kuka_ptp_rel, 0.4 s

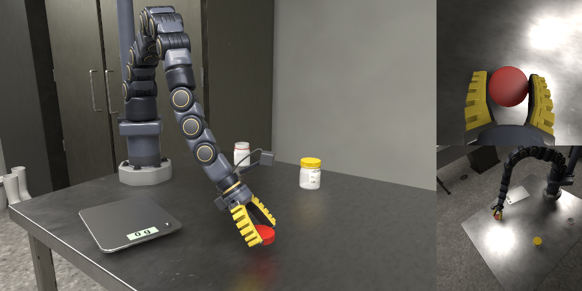R joints 65 21 5 24 119 8 23, 265 -470 46, 53 -36 -77, -56 -83 1, 50. Camera 137 -1011 346, 9 97 -24, 99 -10 -2

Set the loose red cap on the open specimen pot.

PTP_REL {A1 -0.39, A2 -2.42, A3 -7.35, A4 2.55, A5 -7.27, A6 3.20, A7 2.60}
GRIP(42.4)
